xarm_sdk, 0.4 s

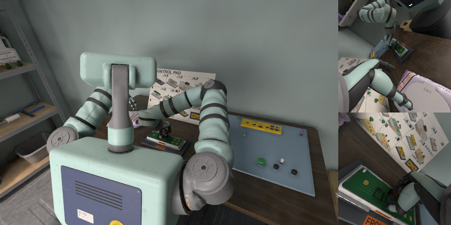R 489 39 786, 1 -3 -100, 94 -34 2, 7, tips 14 24 91, 15 51 92, 6 37 56. L 583 307 879, 0 -1 -100, 13 99 -1, 81, tips 13 10 103, 18 -89 104, 3 -90 105. Base. Camera -127 -263 1342, 78 34 -52, 35 -93 -9
right.set_servo_cartesian([488.7, 38.7, 786.2, 179.0, 1.6, 69.9])
right.set_gripper_position(73)
right.move_thumb(14.5, 24.1, 90.5)
right.move_index(15.0, 50.5, 91.5)
right.move_middle(5.8, 36.9, 55.7)
left.set_servo_cartesian([583.1, 307.0, 878.6, -179.7, -0.1, 172.3])
left.set_gripper_position(850)
left.move_thumb(12.7, 10.3, 103.3)
left.move_index(17.8, -89.0, 104.3)
left.move_middle(3.4, -89.5, 105.3)
base.move(0.0, 0.0, 0.0)

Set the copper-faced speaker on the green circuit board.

right.set_servo_cartesian([488.6, 38.9, 792.6, 179.0, 1.6, 69.9])
right.set_gripper_position(122)
right.move_thumb(14.4, 20.6, 90.7)
right.move_index(14.9, 53.8, 91.8)
right.move_middle(5.8, 37.0, 55.3)
left.set_servo_cartesian([583.3, 307.0, 878.6, -179.6, -0.1, 172.3])
base.move(-0.1, 0.0, 0.0)
